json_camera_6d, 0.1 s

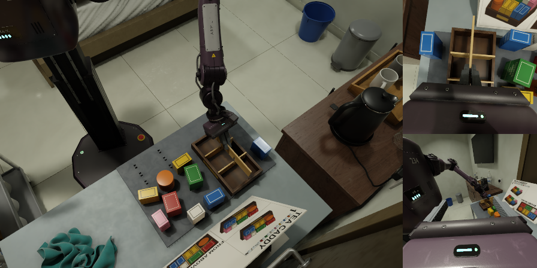R -519 -85 652, 92 -28 26, 36 86 -35, 110. L 95 42 1018, 31 79 53, -79 52 -32, 4. Base. Camera 1015, 2 -49 -87
{"right": {"position": [-0.519, -0.085, 0.652], "rotation": [0.130, -0.416, -0.900, 0.361, 0.865, -0.348], "gripper": 0.110}, "left": {"position": [0.095, 0.042, 1.018], "rotation": [0.525, 0.325, -0.787, -0.794, 0.519, -0.316], "gripper": 0.004}, "base": [0.000, 0.000, 0.000]}

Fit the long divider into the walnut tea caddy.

{"right": {"position": [-0.519, -0.084, 0.652], "rotation": [0.129, -0.415, -0.901, 0.361, 0.866, -0.347], "gripper": 0.110}, "left": {"position": [0.094, 0.044, 1.021], "rotation": [0.525, 0.325, -0.787, -0.794, 0.519, -0.316], "gripper": 0.000}, "base": [0.000, 0.000, 0.000]}
